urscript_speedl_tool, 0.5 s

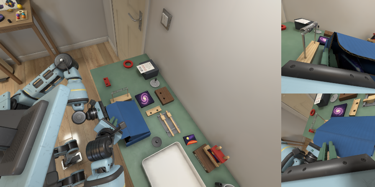R -92 639 230, 8 66 74, 79 41 -46, 8. L -98 723 343, 87 23 44, 46 -3 -89, 2. Base. Camera 814, 5 85 52, 100 -6 0

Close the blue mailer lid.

speedl(in_tool([-0.006, 0.017, 0.024, 0.00, 0.00, 0.00]), a=5) # right
rq_move(234) # right
speedl(in_tool([0.000, 0.001, 0.000, 0.00, 0.01, 0.00]), a=5) # left
rq_move(255) # left
set_base([0.000, 0.000, 0.000])
